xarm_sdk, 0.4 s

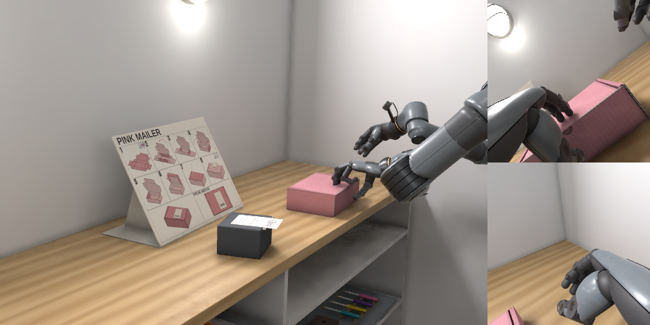R 580 -208 998, 56 37 -74, 55 -83 0, 18, tips 17 29 124, 25 64 125, 6 64 124, -14 64 121. L 539 -9 912, 53 3 -85, -85 -5 -53, 57, tips 17 -12 123, 27 -85 125, 6 -86 124, -13 -40 66. Base. Camera -142 1747 1406, 50 -84 -22, -85 -52 2
right.set_servo_cartesian([580.1, -207.9, 998.0, 179.7, -42.4, 33.7])
right.set_gripper_position(163)
right.move_thumb(16.6, 29.1, 123.6)
right.move_index(25.1, 64.3, 124.9)
right.move_middle(5.6, 63.8, 124.5)
right.move_ring(-14.1, 63.9, 120.7)
left.set_servo_cartesian([539.5, -9.1, 912.2, -148.1, 0.2, -86.7])
left.set_gripper_position(501)
left.move_thumb(16.5, -12.2, 123.4)
left.move_index(27.0, -85.0, 124.6)
left.move_middle(5.6, -85.6, 123.9)
left.move_ring(-13.1, -40.3, 66.3)
base.move(0.0, 0.0, 0.0)

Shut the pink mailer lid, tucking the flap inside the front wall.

right.set_servo_cartesian([580.6, -208.0, 997.7, 179.7, -42.3, 33.7])
right.set_gripper_position(162)
right.move_thumb(16.5, 29.2, 123.6)
right.move_index(25.0, 64.7, 125.0)
right.move_ring(-14.3, 63.5, 120.9)
left.set_servo_cartesian([539.8, -8.9, 908.9, -148.3, 0.2, -86.8])
left.set_gripper_position(478)
left.move_thumb(16.5, -13.4, 123.4)
left.move_index(27.0, -82.8, 124.8)
left.move_middle(5.6, -83.4, 124.6)
left.move_ring(-13.2, -40.3, 66.5)
